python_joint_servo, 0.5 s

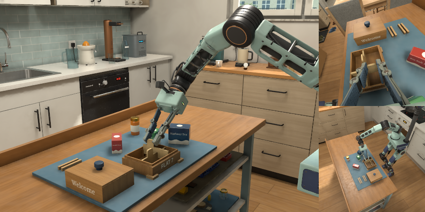R joints -30 54 -41 87 -100 -86 -136, 562 241 93, -10 74 -67, 99 14 0, 27. Torso joints 365. Base. Camera -183 973 497, 67 -69 -27, -72 -70 -1
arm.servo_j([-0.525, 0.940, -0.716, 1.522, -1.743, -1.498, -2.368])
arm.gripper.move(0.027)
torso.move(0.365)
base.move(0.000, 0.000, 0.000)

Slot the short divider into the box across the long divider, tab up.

arm.servo_j([-0.516, 0.962, -0.702, 1.522, -1.732, -1.486, -2.387])
arm.gripper.move(0.042)
